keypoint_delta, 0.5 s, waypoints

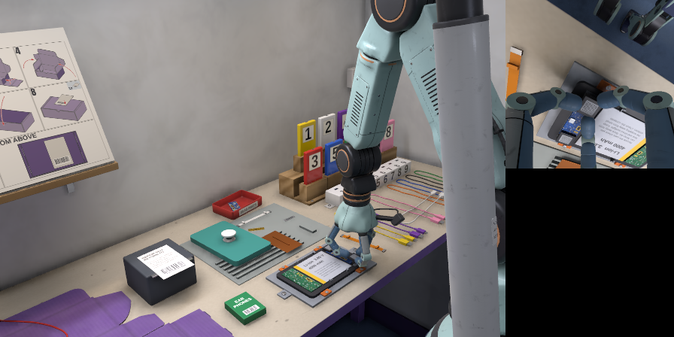R 206 606 925, 0 100 0, -75 0 -66, 23, tips 0 -19 131, 18 8 133, -18 8 131. Base. Camera 1426, -2 37 93, 100 5 0

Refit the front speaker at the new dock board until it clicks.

R500505505482501476508498497t500506496i485493489m513495492
